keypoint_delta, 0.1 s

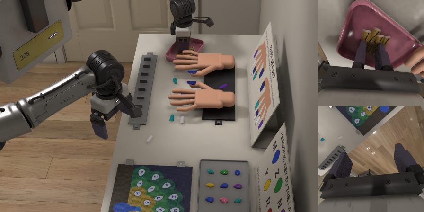R -178 957 1003, 0 100 0, -58 0 -81, 94. L 23 1206 1667, 0 100 0, -10 0 -99, 23. Base. Camera 1232, -4 67 74, 100 6 0

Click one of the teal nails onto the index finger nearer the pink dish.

R500500500 L500479499499500499499500499 B500500500
